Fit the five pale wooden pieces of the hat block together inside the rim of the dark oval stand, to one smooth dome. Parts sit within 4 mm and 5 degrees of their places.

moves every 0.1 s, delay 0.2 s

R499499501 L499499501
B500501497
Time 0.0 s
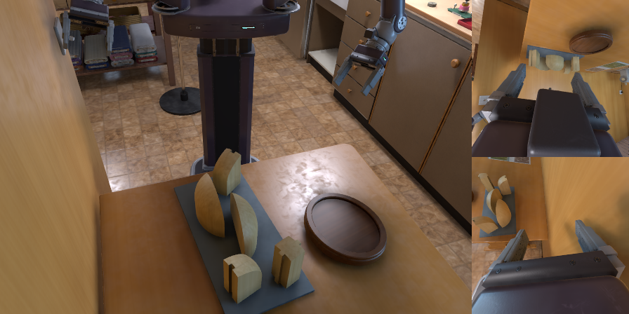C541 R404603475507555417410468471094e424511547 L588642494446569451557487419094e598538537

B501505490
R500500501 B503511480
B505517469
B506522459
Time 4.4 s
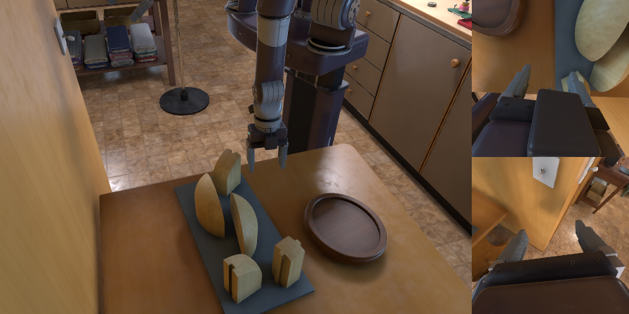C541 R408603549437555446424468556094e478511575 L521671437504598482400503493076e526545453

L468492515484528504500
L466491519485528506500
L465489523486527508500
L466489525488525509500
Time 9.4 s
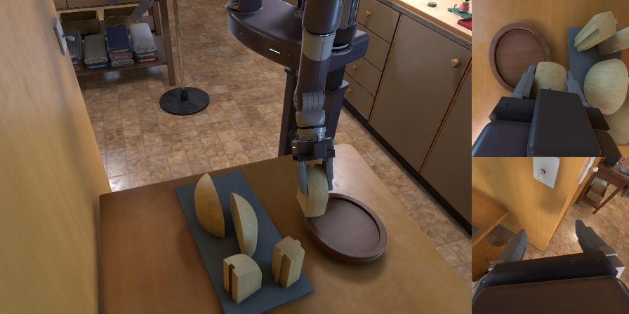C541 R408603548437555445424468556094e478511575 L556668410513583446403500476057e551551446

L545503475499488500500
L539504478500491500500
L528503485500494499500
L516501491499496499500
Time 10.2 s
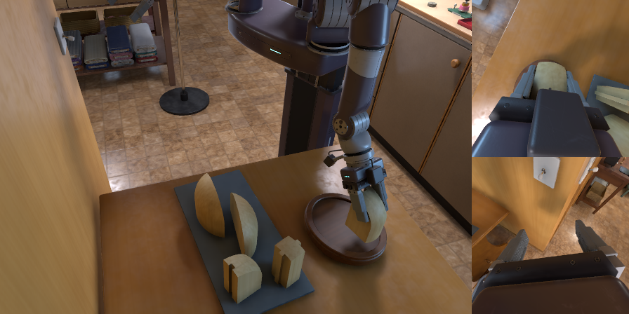C541 R408603548437555446424468556094e478511575 L585670393529583452415500448057e568555436

hold
hold
hold
L499498501
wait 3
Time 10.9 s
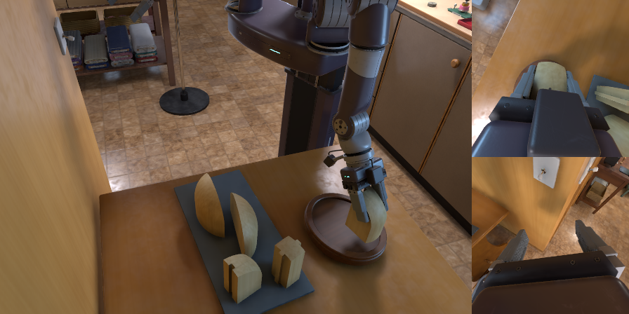C541 R408603548437555446424468556094e478511575 L585670393529583452414500448057e568554437

L500507501
L500516501501501500500
L500518501
L500514501
L500509501
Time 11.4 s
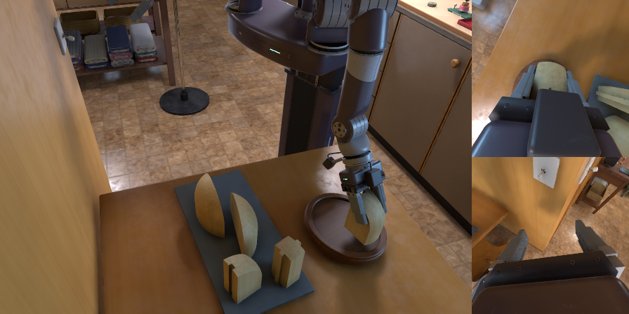C541 R408603548437555446424468556094e478511575 L585675393529583452414501449057e568559435

L501506500
L502503499
L502502498
hold
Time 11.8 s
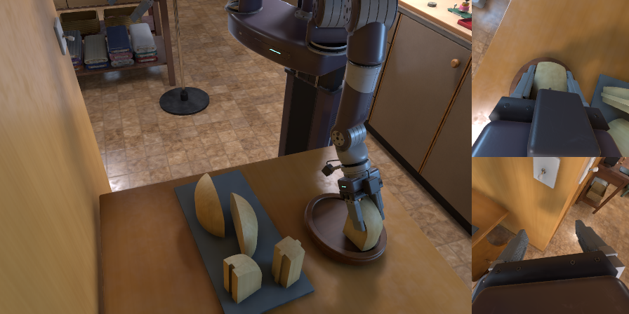C541 R408603548437555446424468556094e478511575 L585679393529583452414501449057e569563434

hold
hold
L500500501499500500511
hold
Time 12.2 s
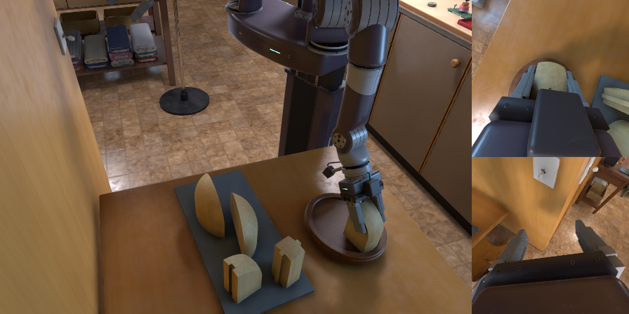C541 R408603548437555446424468556094e478511575 L585679392529583452414500449057e569563434

hold
L501499500
hold
hold
L500499501
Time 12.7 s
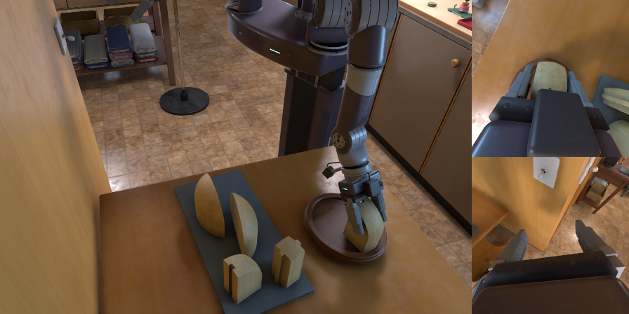C541 R408603548437555446424468556094e478511575 L585680392529583452414500449068e569563434

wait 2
L498488504
L496475507
L494460510501500500500
L492452512501501501508
L483452508503506501500
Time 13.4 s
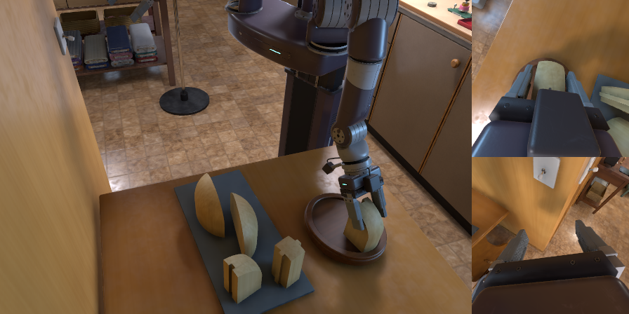C541 R408603548437555446424468556094e478511575 L584673394529583452414500449068e567554437

L472461500504513501500
L459478488506521502500
L450494479506528504500
Re499500500 L446502474505532504500e492509503
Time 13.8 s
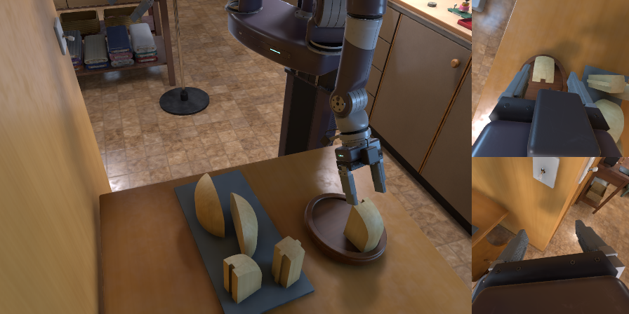C541 R408603549437555446424468556094e478511575 L575655396521585452408501460076e564539443

Re498500500 L447503474503531505500e494517509
Re498500500 L457502480501526504500e495517506
L469501486499520502500e495509495
Re500500500 L472501489498517502500
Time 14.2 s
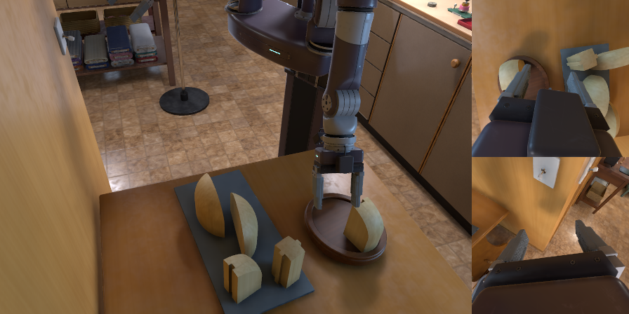C541 R408603548437555446424468556094e477511575 L554656385496589454400496501076e561544444

L471503489498517503500
L463506484497521504500
L453507478495527505500
L448509477492530506500
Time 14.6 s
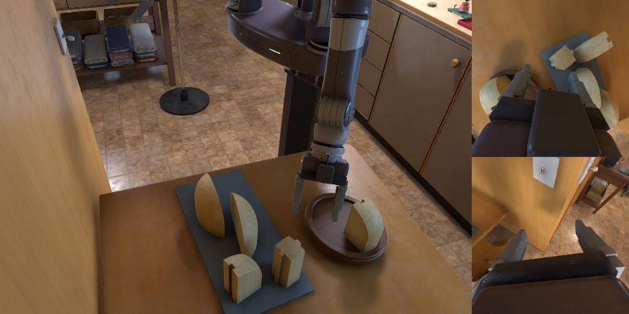C541 R408603548437555446424468556094e477511575 L542657380483587454404494526076e557546436

L447510477490531506500
L449509478488529506500
L453508480487526506500
L466505486489519505500
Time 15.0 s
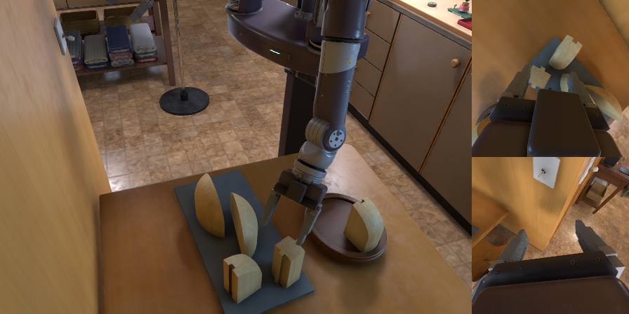C541 R408603548437555446424468556094e477511575 L520662370458580458423494564076e552556426

L480502492493512503500
L491499496
L497499499498502501500
L500499501
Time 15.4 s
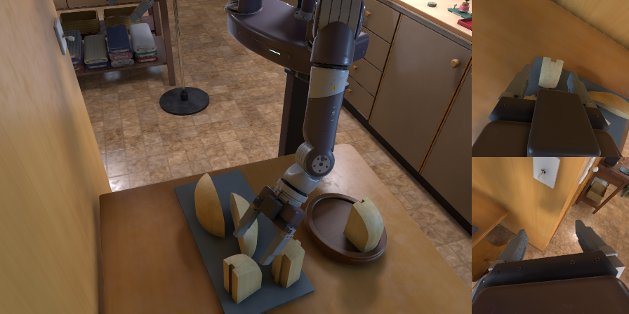C541 R408603548437555446424468556094e477511575 L508664364444573460441499581076e550563423

hold
L500500501
L496507499
L491516497
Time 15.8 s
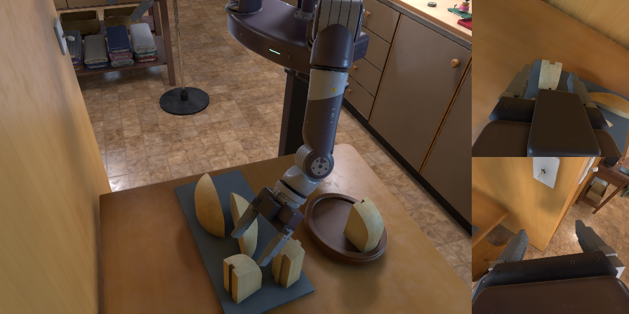C541 R408603548437555446424468556094e477511575 L508664364443572460441499581076e550564423

L487526495
L487532493499500499500
L489530494
L492523495499500500500
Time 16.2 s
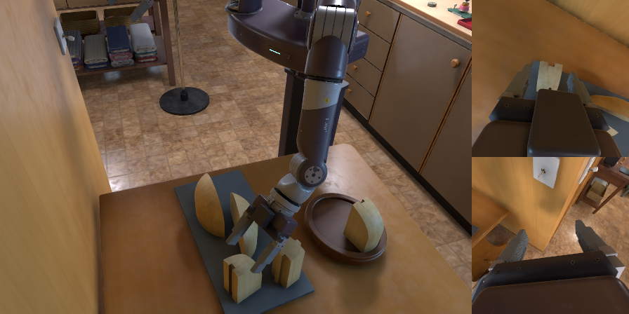C541 R408603548437555446424468556094e477511575 L503673362444572460442499581076e547575422

L496516497
L497511498
hold
hold
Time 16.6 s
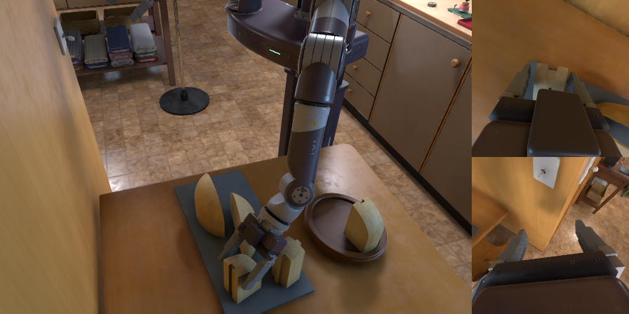C541 R408603548437555446424468556094e477511575 L500682360444572460442500581076e546583421

hold
L501499501500500500460
hold
hold
